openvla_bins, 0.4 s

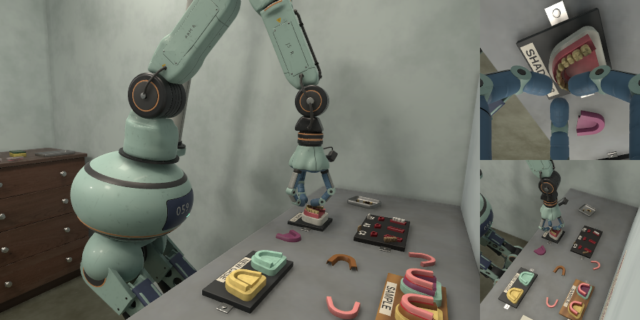R 164 111 793, -2 99 17, 13 17 -98, 17, tips 0 -16 133, 15 9 132, -14 8 133. Base. Camera 1008, 2 -99 -16

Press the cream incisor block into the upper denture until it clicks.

128 127 128 127 128 129 32 128 128 128 128 128 128 128 128 128 128 128 128
